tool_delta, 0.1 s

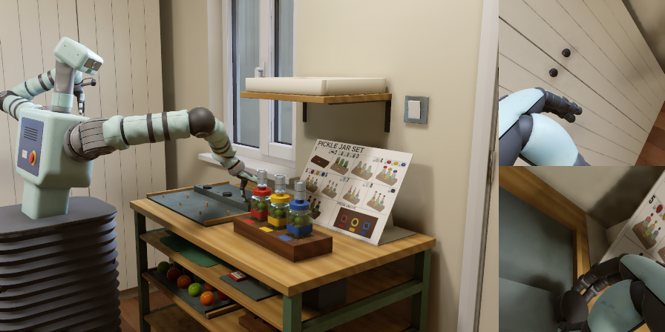R 5 470 1775, 0 100 0, 100 0 9, 31, tips 13 18 104, 21 62 105, 5 62 105. L -725 180 2167, 0 100 -1, 26 -1 -97, 81, tips 13 10 103, 18 -89 104, 3 -90 105. Base. Camera 525, 0 19 98, 100 1 0

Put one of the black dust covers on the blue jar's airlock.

R475510481500500501485t501509499i499494499m500496499 L500500500 B500500500
